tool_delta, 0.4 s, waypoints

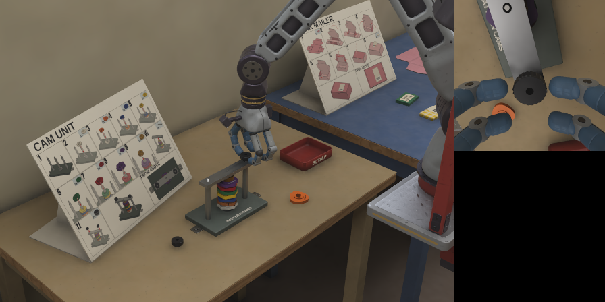R 67 839 1453, 0 100 0, -52 0 85, 34, tips 18 -25 130, 18 25 131, -18 25 130, -18 -25 130. Base. Camera 1746, 0 49 87, 100 -1 0

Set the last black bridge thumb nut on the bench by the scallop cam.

R508486500500500614500t500499500i500501500m500500500r500500500
